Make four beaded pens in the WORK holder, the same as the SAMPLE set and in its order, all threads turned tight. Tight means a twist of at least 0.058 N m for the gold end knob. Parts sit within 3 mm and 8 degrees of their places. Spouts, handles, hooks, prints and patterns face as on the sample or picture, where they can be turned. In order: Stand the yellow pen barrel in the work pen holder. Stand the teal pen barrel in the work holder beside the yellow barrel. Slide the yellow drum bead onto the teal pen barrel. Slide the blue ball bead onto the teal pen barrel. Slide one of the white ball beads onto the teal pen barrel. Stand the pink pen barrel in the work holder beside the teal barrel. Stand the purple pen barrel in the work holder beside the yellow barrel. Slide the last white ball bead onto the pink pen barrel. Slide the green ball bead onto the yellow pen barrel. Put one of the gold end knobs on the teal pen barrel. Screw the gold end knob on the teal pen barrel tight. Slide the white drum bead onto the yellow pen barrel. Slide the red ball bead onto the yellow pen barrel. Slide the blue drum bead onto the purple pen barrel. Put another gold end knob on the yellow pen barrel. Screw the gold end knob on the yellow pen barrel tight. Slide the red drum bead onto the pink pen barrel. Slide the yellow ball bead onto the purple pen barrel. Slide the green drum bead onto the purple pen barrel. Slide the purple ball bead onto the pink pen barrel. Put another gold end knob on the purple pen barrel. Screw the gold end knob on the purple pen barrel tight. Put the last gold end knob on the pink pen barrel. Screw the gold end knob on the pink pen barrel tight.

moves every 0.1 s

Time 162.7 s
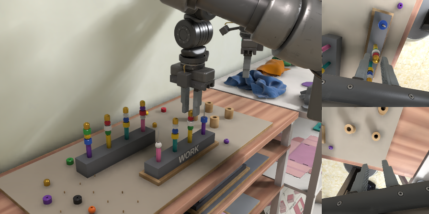C523 R571592518500600499526501597029e612500559 L520600461500600500577500436027e490506413

L496484519501488499500
L492491533501486499500
L489500544501483499500
L489506549502482499500e508507534
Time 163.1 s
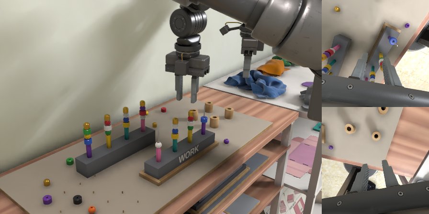C523 R571592518500600500526501597029e612500559 L517596474501600502588500453033e493505420

L489510549502481500500e508510535
L489512548503481500500e509513535
L489515548503481500500
L488516547503481500500
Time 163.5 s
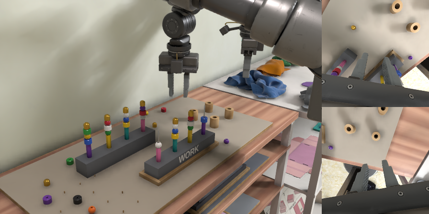C523 R571592518500600500526501597029e612500559 L513601495501600505598500480033e497510436

L488517547503481501500
L488518547503481501500
L488520546503481501500
L489521545503481501500
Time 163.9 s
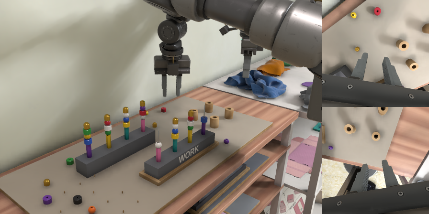C523 R571592518500600500526501597029e612500559 L509608515499600508600500509033e504520451

L489523544503481501500
L489524543503482501500
L490525538502483501500
L492525531502485502500
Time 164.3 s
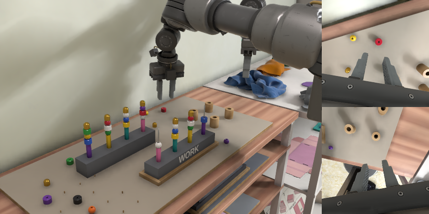C523 R571592518500600500526501597029e612500559 L505618533497599511594499535033e518532467

L494522521502489502500
L496517511502492502500
L498509504
L499503501
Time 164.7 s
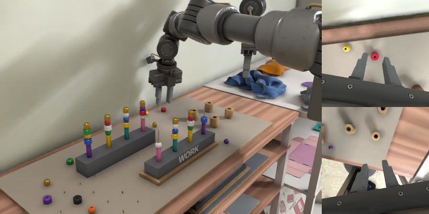C523 R571592518500600499526501597029e612500559 L503625539493599512588500547033e526541473

L500501500500500500500
L500500500
hold
L500501500
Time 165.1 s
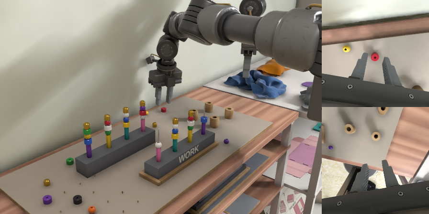C523 R571592518500600499526501597029e612500559 L503625539493599512588500547033e526541473

L500505500
L501510499
L501513499
L500514500
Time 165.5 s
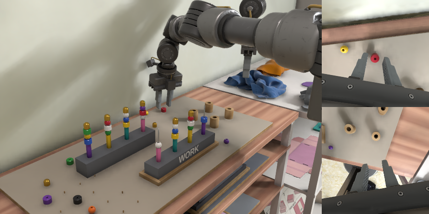C523 R571592518500600499526501597029e612500559 L504629539493599512588500547033e527544473

L500511500
L501506500
L500502500
hold
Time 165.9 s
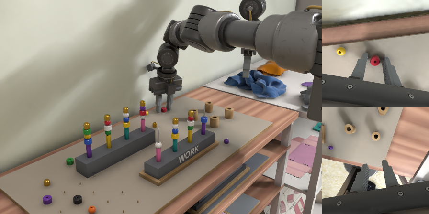C523 R571592518500600499526501597029e612500559 L504632539493599512588500547033e528546474

hold
L500500500500501500482
hold
hold
hold
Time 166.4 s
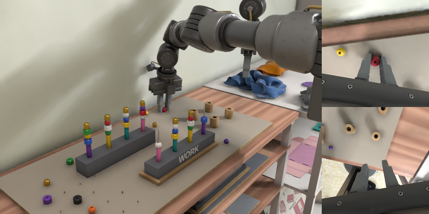C523 R571592518500600499526501597029e612500559 L504632539493599512589500546019e528546474

L500498499
R497501500500503500500 L500492498500501500494
R494502500500507499500 L500486496500502500500e487482493
R490504501500512498500 L499483485500505500500e473474480
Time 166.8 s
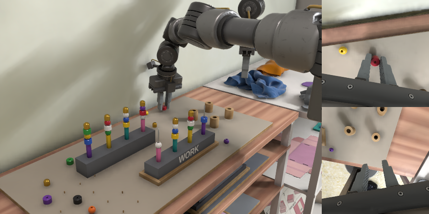C523 R570593519500600499530501595029e611501559 L504629538493599512590500545019e525542472

R487505501499515498500 L499483473500508500500e461474469
R485505500499517498500 L498482466500510499500
R484506500499518498500 L499484463500510499500
R484506501499518498500 L499484461500510499500
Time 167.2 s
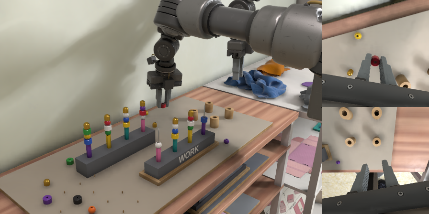C523 R564595519503600497553501585029e607504557 L502622525495599513595500532019e508532458

R485506502499518498500 L500484461500511499500
R485505502499519498500 L500485461499511500500
R484505501498519498500 L499486460499511500500
R483506501498518499500 L499486460499511500500e483483463
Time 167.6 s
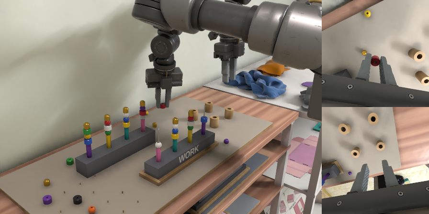C523 R557598520505600494574500567029e603508556 L502616508497599514599501517019e496525442

R483506501498518499500 L499486460500510499500e485483462
R484506501498519499500 L499486460499510499500
R484505501498519499500 L499486461499511499500
R484506501498518499500 L500487461499511500500
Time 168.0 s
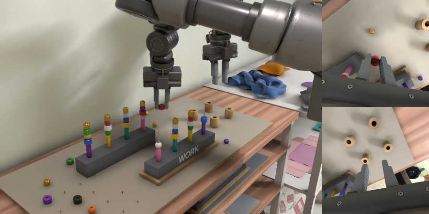C523 R550600521505599489590501544029e600513555 L501610491500599514600500501019e490519426

R483506501498518499500 L499487460500510500500
R483506501498518499500 L499487460500510500500
R483506501498519499500 L499487460500511499500
R484505501498519500500 L499488460499511499500e498490461
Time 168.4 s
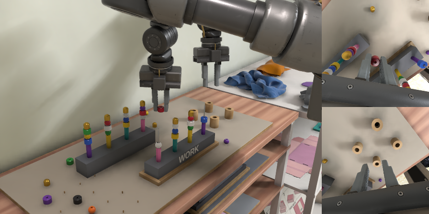C523 R542603522503599485598500518029e596518553 L500604474502599515599500485019e486515408

R484506502498519500500 L499487460499510500500
R483506502498518500500 L499487460499510500500
R482506501498518501500 L499488460500511500500
R482506500497519501500e496508498 L499489460500511500500
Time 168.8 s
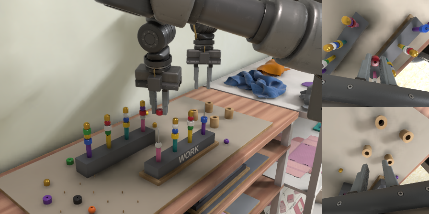C523 R535606523498598482600500490029e594523552 L499599457504599514595500470019e486512390

R483506501497519501500 L499489460499510500500
R483506502498518501500 L499490464499509500500
R483506503498518501500 L500493469500508500500
R482505502498519501500 L500496476500506500500
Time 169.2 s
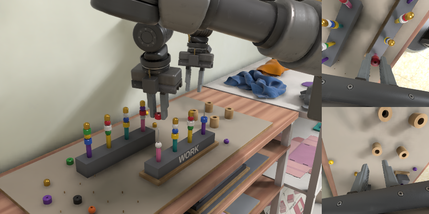C523 R528608524492597479593500463029e592527551 L498595441506599513590501457019e488513373

R482506502498519501500 L499499483499504500500
R482506502498518501500 L500500492
R483507503498518502500 L500500498
R483506503498519502500
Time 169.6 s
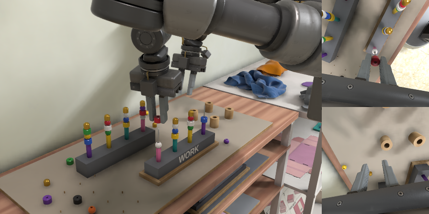C523 R520611524484597480579500439029e590532550 L498594437506599512589500454019e489514369

R483506503498519502500
R482506502498518502500
R482506502498518502500
R482506502498519502500
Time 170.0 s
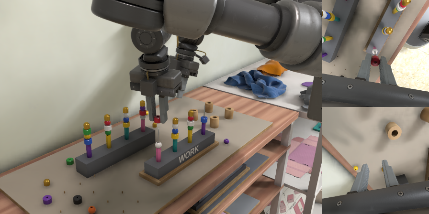C523 R512614526477596482559500419029e588537548 L497594437506599512589500454019e489514369

R483505503499519503500
R483506503499519503500
R483506503499518502500
R482506503499518502500
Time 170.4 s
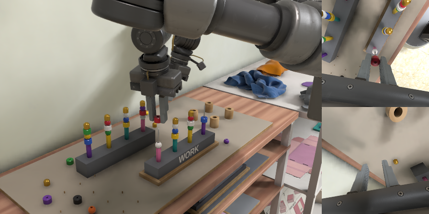C523 R505616527469594488534500406029e586541545 L498594437506599512589500454019e489514369

R482507503500519503500
R483507504500519503500
R484506504500519503500
R484506504500519503500
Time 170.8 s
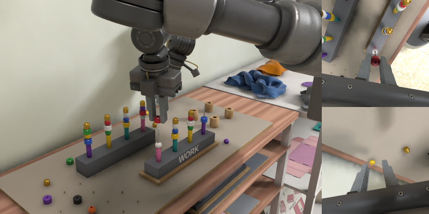C523 R498619529464593498507500400029e582545539 L497594437506599512589500454019e488514369

R483506503500518503500
R483507504500518502500
R484507503500518502500
R486507503501517503500
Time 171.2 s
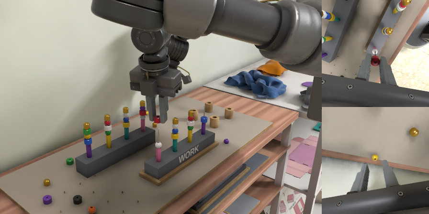C523 R491622531461592508480499402029e577548529 L497594437506599512589500454019e488513369

R488507503501515502500
R492506503501511502500
R495503501501507501500
R498501502500504501500
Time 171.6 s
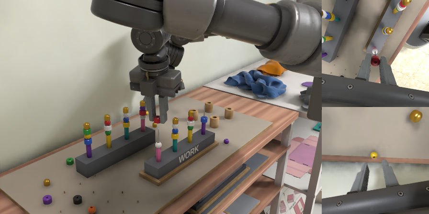C523 R487625532461591516463500407029e574550520 L497594437506599512589500454019e489514369

hold
hold
R500500500
hold
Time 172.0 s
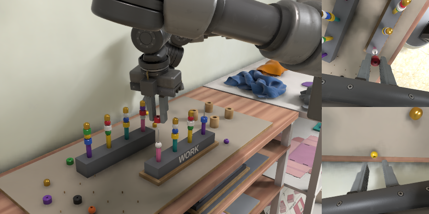C523 R487625532461591516462499408029e574550520 L498594437506599512589500454019e489514369

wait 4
L501499500
hold
hold
hold
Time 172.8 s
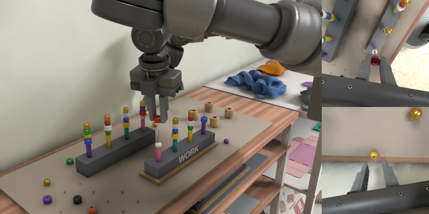C523 R487625532461591516462500408029e574550520 L498594437506599512589500454019e489513369

R501505500 L501505501
R501511499501500499500 L501510501501501499500
R501515499 L501511500e500502500
R500514499 L500509500500500500500e499501501
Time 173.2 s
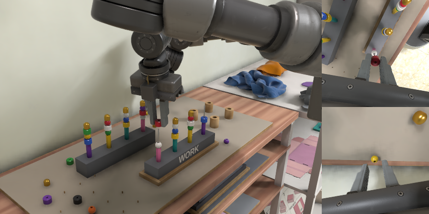C523 R487629532462591516462501408029e573553517 L498597437507599513588500453019e488515369

R500510500 L500506500
R501506500 L501507501
L500511501
L500516500
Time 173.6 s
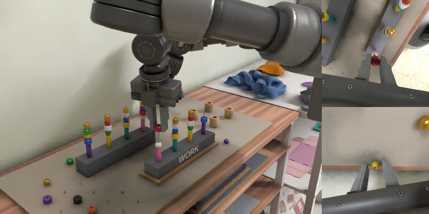C523 R487632532461591517462501408029e573555515 L498601437507599512588500453019e487516370

L500518500
L500517500
R500500500 L500511500
L501505500
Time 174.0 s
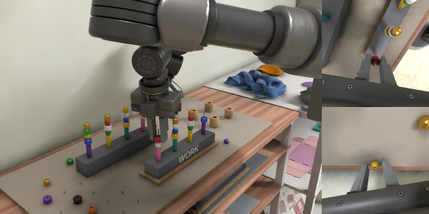C523 R487632532461591517462501408029e573555515 L498608437507599512588500453019e486520371

hold
hold
R500500500500500500481 L500500500500500500510
hold
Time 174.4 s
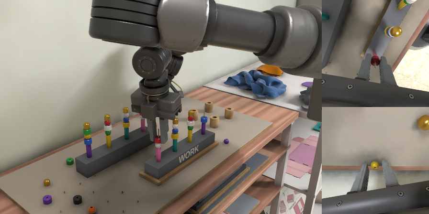C523 R487632532461591517462501408026e573555515 L498608437507599512588500453023e486521371

hold
hold
R500498500 L500498500
R501492500500498500500 L500489500500501500500
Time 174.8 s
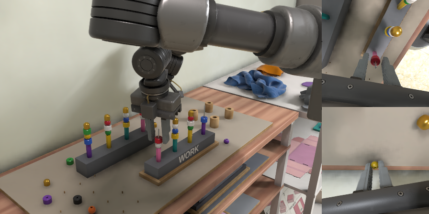C523 R487631532461591516462501407015e573555514 L498608437507599512588500453029e486521371

R502484498500496500495 L500479500500504500503
R506478492500493500500e508484532 L497469501499509501500e505479501
R512474485500490500504e511481537 L490464502498514501500
R518475479499488500500e514483538 L475467505498517501500
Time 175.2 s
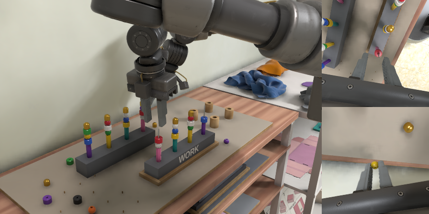C523 R490622527459591512473501404015e576548527 L494594438507599510580500440032e488513371

R520477474499487500500 L461476508499518501500
R521479471499486499500 L453484510499519501500
R522481471500486499500 L450490510498519502500
R524481469500486500500 L449493510498519502500
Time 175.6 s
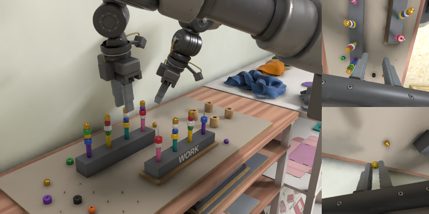C523 R499613514458591504493501400015e582543538 L474588442508599506560500420032e488508380

R524482469499486500500 L450496510499519502500
R524483470499486499500e504489509 L450500510499519503500
R524484469500486499500 L449504510499519503500e500498545
R524485468500486499500 L450512510499519503500
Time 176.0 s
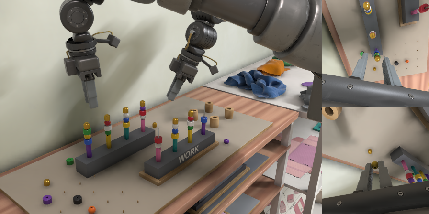C523 R509605501458591495514501401015e584539542 L453588447507600503535500406032e488506397

R524484467499485499500e502481502 L453520510499519503500
R525486469499486499500e501480500 L463533507499519503500
R525486468500486499500e501486500 L473542505500519504500e494535526
R525487467500486500500e499491498 L483549502500519504500e492541512
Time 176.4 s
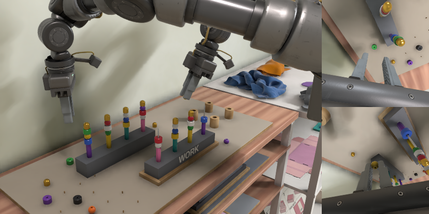C523 R519599487460591486534501406015e585533543 L439602451504600501508500400032e487516414

R525487467500486500500 L490552501500519503500e493539506
R523490470500487499500 L495549500500517502500e494535501
R521492474499489499500e498489495 L499542500500515502500e496530498
R516495481499492500500e499488496 L499532500500512502500e497523498
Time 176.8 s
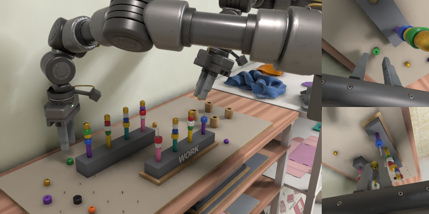C523 R528595475464591479550500413015e584528541 L437622451501600500483500401032e485531416

R511499487500494500500e500491497 L500521500500508502500e499516499
R506501493e499495497 L500510500
R502500498 L500503500
hold
hold
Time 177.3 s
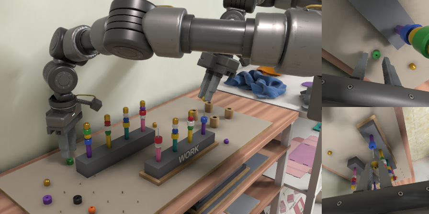C523 R530595472465591478553500415015e584526540 L437626451500600500478500402032e485536416

R500502501 L500506499
R500505501499500500500 L500511498
R500507501 L500514498
R500507501 L500513499
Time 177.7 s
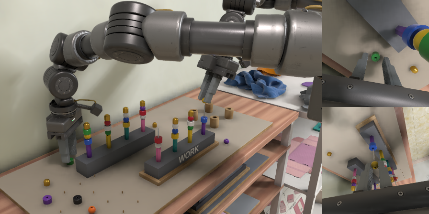C523 R530597473465591477553500415015e584528541 L437629451500600500479500402032e485538416

R501506500 L501510500
R501507500 L501506500
R500512500 L500502501
R500516500
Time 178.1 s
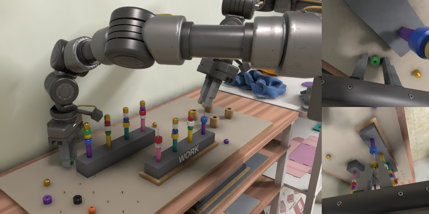C523 R530601473465591477553500415015e584530541 L437633451500600500479500402032e485540417

R500518499 L500500500
R500517500
R500511500
R500505500
